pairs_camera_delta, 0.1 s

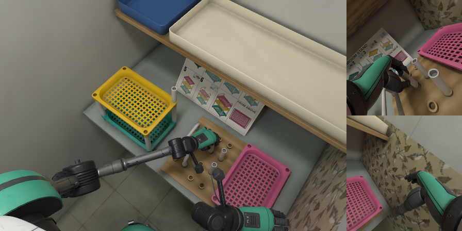R 243 283 726, 34 39 86, 94 -7 -34, 96, tips 15 -12 123, 21 106 124, 4 106 125, -13 107 122, -28 104 102. L 161 123 1090, 29 31 91, -79 62 5, 14, tips 15 -29 124, 24 -59 125, 6 -57 126, -10 -40 63, -21 -39 57. Camera 1094, 0 -50 -87

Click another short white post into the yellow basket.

R: position x=+5 y=+0 z=+0 rotation rx=+0.0 ry=+0.1 rz=+0.1 thumb thumb_x=+0 thumb_y=+0 thumb_z=+0 index index_x=+0 index_y=+0 index_z=+0 middle middle_x=+0 middle_y=+0 middle_z=+0 ring ring_x=+0 ring_y=+0 ring_z=+0 | L: position x=+3 y=-1 z=+0 rotation rx=+0.0 ry=-0.2 rz=+0.1 grip=-14 thumb thumb_x=+1 thumb_y=-12 thumb_z=-3 index index_x=-1 index_y=+6 index_z=-2 middle middle_x=+0 middle_y=+7 middle_z=-3 ring ring_x=+0 ring_y=+0 ring_z=-2 little little_x=+1 little_y=-1 little_z=-3
